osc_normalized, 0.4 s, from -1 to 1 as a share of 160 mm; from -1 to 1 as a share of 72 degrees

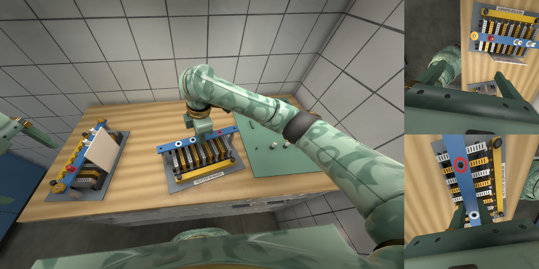R 438 -26 128, 0 0 -100, -97 -23 0, 27. L 301 344 248, 1 0 -100, 98 -18 1, 110. Base. Camera 152 -7 516, 61 -6 -79, -10 -100 0

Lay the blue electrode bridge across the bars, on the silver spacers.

[-0.007, 0.003, -0.081, -0.001, -0.007, 0.007, 1.00, 0.000, 0.000, 0.000, 0.000, 0.000, 0.000, -1.00, 0.000, 0.000, 0.000]
